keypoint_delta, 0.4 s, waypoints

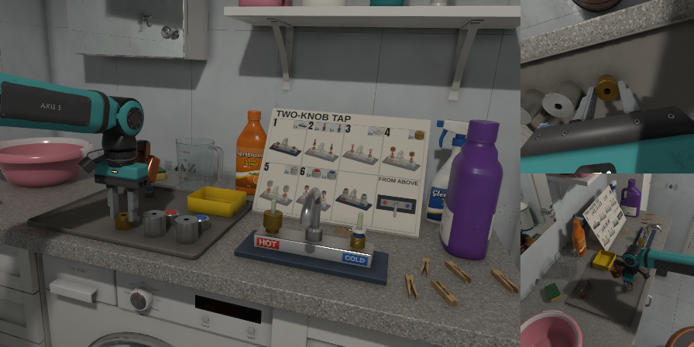R -299 343 862, 0 100 0, -95 0 32, 39. Camera 381, 1 26 97, 100 -4 0

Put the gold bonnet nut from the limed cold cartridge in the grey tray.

R501502499491500504509500498
